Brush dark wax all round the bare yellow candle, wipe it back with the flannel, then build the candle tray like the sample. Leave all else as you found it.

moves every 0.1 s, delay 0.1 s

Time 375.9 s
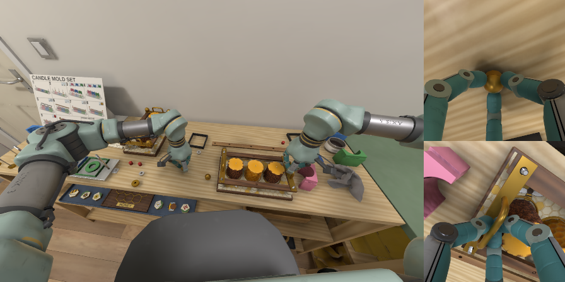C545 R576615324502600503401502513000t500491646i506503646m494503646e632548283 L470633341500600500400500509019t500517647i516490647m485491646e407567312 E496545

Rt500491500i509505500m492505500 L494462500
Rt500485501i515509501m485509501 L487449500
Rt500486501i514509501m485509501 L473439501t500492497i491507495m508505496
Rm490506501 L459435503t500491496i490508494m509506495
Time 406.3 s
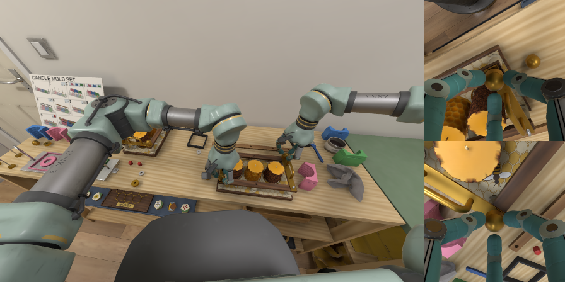C545 R579614341499600500500500600025t500480646i518510647m482511647e625535290 L511614317500600500400500504025t500520647i517490647m482490647e441554322 E496545

hold
hold
hold
hold
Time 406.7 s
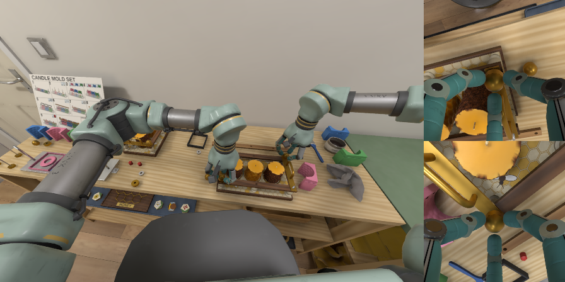C545 R579614341500600500484500599025t500480646i518510647m482511647e624534291 L511614317500600500401500488025t500520647i517490647m482490647e441556322 E496545

hold
hold
hold
L499500498
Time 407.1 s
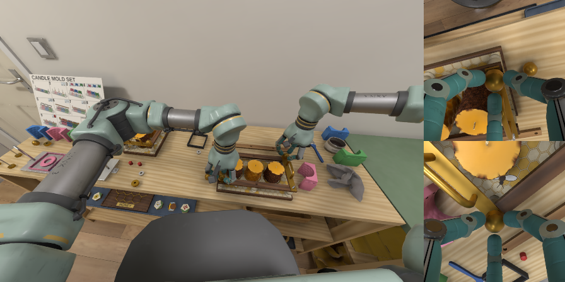C545 R579614341500600500484500599025t500480646i518510647m482511647e624534291 L511614317500600500401500488025t500520647i517490647m482490647e441556322 E496545

hold
hold
L499499499
hold
